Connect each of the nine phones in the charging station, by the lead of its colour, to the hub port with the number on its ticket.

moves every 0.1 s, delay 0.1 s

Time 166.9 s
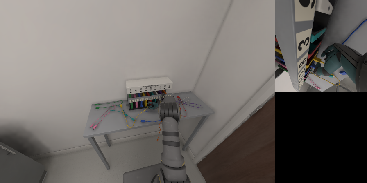C536 R524645398404504529505600502013t514521591i514557592m506536560e537579319

R504470487501498495500
R503473486502495489500
R502482485504492480500
R501492483505489473500
R500499482506488467500
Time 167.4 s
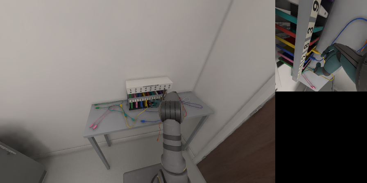C536 R525636391405522522524597508013t514521591i514557592m506537562e533569311

R500502482506488465500
R499502483505489464500
R499502483505489463500
R498503483504490463500
R498504482504491462500
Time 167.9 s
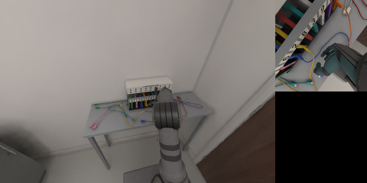C536 R526639383427568511568569523013t514521591i514557592m506537562e524561298

R497504481504493462500e473491472
R496505480504494462500
R496505479503495463500
R497506478503496464500
R498505481503497470500
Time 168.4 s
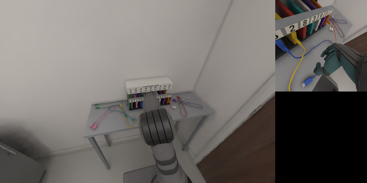C536 R526642374474596511592522533013t514521591i514557592m506537562e512559287

R499504484502498477500
R500502491501499486500
hold
hold
hold
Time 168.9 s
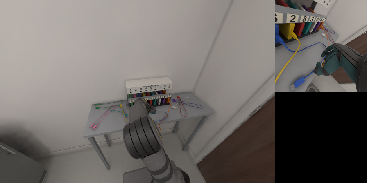C536 R526643370495599512594501535013t514521591i514557592m506537562e505561283

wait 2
B502505500
B507515500
B513527501
B519539501
B523549501
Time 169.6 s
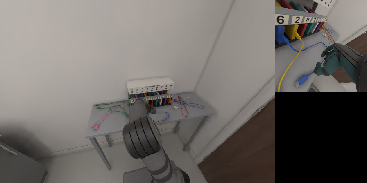C536 R526643370494599512594501535013t514521591i514557592m506537562e502561283

B527557501
B529561501
B530562501
B528560501
R501500500 B526555501
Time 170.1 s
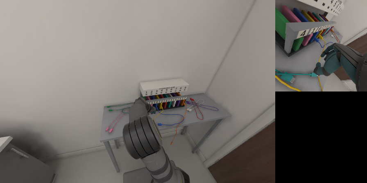C536 R526643370495599512594501535013t514521591i514557592m506537562e502561283

B522547501
B518537501
B512525501
B506513500
hold
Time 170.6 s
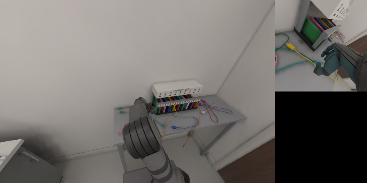C536 R527643370495599512594500535013t514521591i514557592m506537562e505561282

hold
hold
hold
R497499512
R496499525
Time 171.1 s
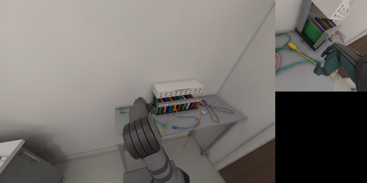C536 R526643370495599512594501535013t514521591i514557592m506537562e504561283

R493499545
R492500557501501500500
R494501556
R497502544
R499501525
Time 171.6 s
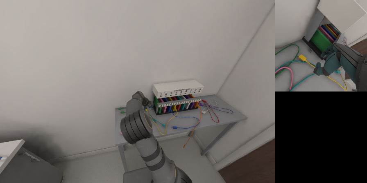C536 R523643389495599513594500534013t514521591i514557592m506537562e500572299

R500500511
hold
hold
R501499500
hold
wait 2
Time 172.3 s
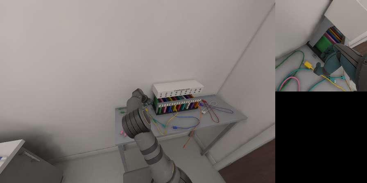C536 R523643394495599513594500534013t514521591i514557592m506537562e500573301

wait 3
R500506502
R499513504500501500500
R498522507500502500500
R497527509500503500500
R497529509500504500500
R496528508
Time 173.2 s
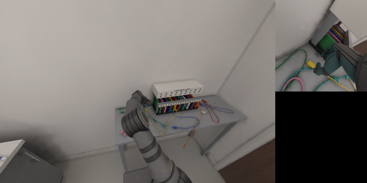C536 R522651396495599513595500532013t514521591i514557592m506537562e498579306

R498524505500502500500
R499519503
R500514501
R501510500
R501507500
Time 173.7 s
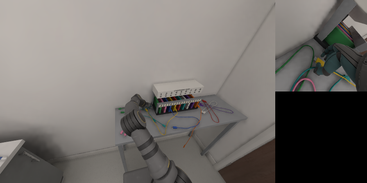C536 R521660398496599513595500530013t514521591i514557592m506537562e497584309

R501505500
hold
hold
hold
Rt501501500i500499500
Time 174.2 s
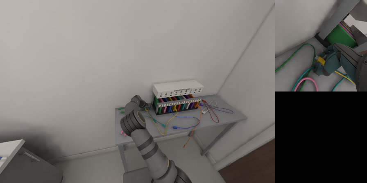C536 R521662398496599513595500530013t514522590i514557592m506537562e497585309

Rt501504500i501495500
hold
R501502501i501495500
Rt500499501i500495500
R502502501t500499500i500495500
Ri500495500
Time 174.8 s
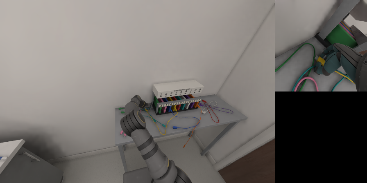C536 R521662398496599513595500530008t514523590i515551592m506537562e497585309

hold
Rt501504500i501497498
Rt501509498i502493496m500500498
Rt501512496i502490493m500500497
R502499501t501512496i502489494
